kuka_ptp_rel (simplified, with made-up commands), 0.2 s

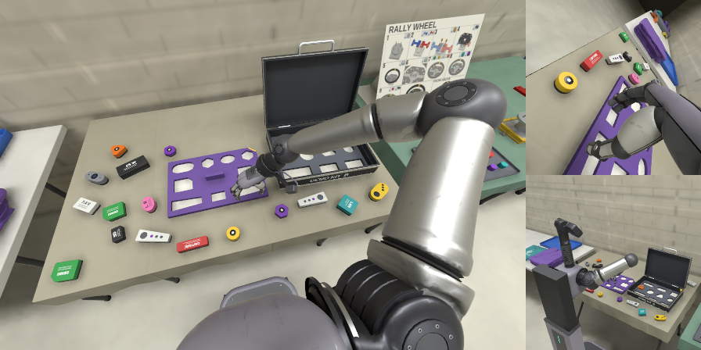R joints 122 42 34 117 -34 -22 -66, 400 -49 120, 1 2 -100, 5 100 2, 56, tips 12 5 104, 20 74 106, 6 74 106, -8 34 55. Torso joints 745. Base. Head -14 57. Camera 118 -19 664, 52 -13 -84, -25 -97 0

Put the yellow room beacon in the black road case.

PTP_REL {A1 -1.39, A2 -7.71, A3 1.09, A4 3.30, A5 -0.74, A6 5.20, A7 1.93}
GRIP(56.3)
